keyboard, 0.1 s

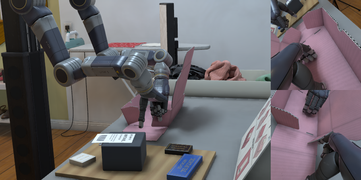R 37 412 1321, -4 100 -5, 60 7 80, 72, tips 15 -12 123, 15 105 123, 6 43 74, -10 40 66, -21 39 60. L 69 449 1565, 1 100 -1, 24 1 97, 69, tips 14 -4 124, 21 -88 125, 5 -88 125, -13 -90 121, -27 -90 109. Base. Camera 1225, -1 22 98, 100 4 0

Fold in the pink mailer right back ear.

R> r2 w12 x1 index 0 -1 0 L> x1
